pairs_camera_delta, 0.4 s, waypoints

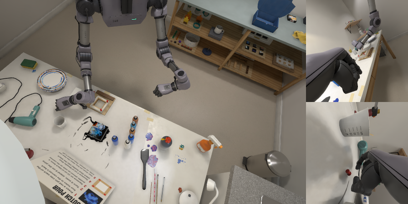R -654 17 1177, -66 -10 75, -68 51 -53, 10, tips 16 29 108, 22 64 109, 5 43 74, -11 40 66, -27 37 59. L 18 -63 1202, -54 46 71, 82 10 56, 0, tips 21 -44 80, 20 -47 124, 5 -44 74, -11 -40 66, -27 -38 60. Base. Camera 1914, 14 -45 -88

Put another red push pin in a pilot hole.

R: position x=-4 y=+13 z=+23 rotation rx=+0.2 ry=-0.5 rz=-0.9 grip=+1 thumb thumb_x=+0 thumb_y=+0 thumb_z=+0 index index_x=+0 index_y=+0 index_z=-1 middle middle_x=+0 middle_y=+0 middle_z=+0 ring ring_x=+0 ring_y=+0 ring_z=+0 little little_x=+0 little_y=+0 little_z=+0 | L: position x=+0 y=+0 z=+0 thumb thumb_x=+0 thumb_y=+0 thumb_z=+0 index index_x=+0 index_y=+1 index_z=+0 middle middle_x=+0 middle_y=+0 middle_z=+0 ring ring_x=+0 ring_y=+0 ring_z=+0 little little_x=+0 little_y=+0 little_z=+0 | base forward=+0 left=+0 turn_left=+0.0
